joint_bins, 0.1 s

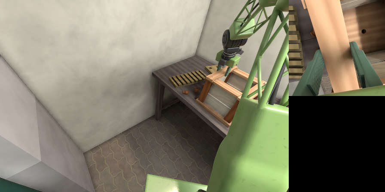R joints 10 28 110 -16 33 50, 794 -165 222, 15 -18 -97, -73 -68 1, 46. Torso joints 561. Base. Camera 19 208 724, 69 12 -71, 17 -99 0

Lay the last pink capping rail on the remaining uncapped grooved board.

129 128 129 130 125 126 79 128 128 128 128
